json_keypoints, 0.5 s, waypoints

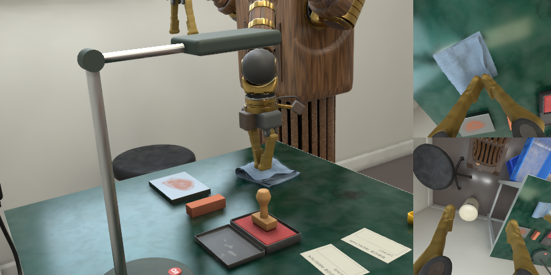R 430 34 1061, 0 0 -100, 0 100 0, 100. L 473 457 803, -1 0 -100, 3 100 0, 0. Camera 1015 1223 1169, -45 -84 -31, -87 49 -7
{"right": {"points": [429.6, 33.8, 1181.5, 429.6, -26.4, 1061.6, 429.6, 93.6, 1061.3]}, "left": {"points": [474.0, 456.9, 923.1, 473.7, 466.9, 803.1, 473.0, 447.0, 803.1]}}

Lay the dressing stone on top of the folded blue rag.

{"right": {"points": [429.5, 33.9, 1181.5, 429.6, -26.3, 1061.6, 429.6, 93.7, 1061.4]}, "left": {"points": [473.0, 465.5, 897.7, 473.3, 475.5, 777.7, 473.4, 455.4, 777.7]}}
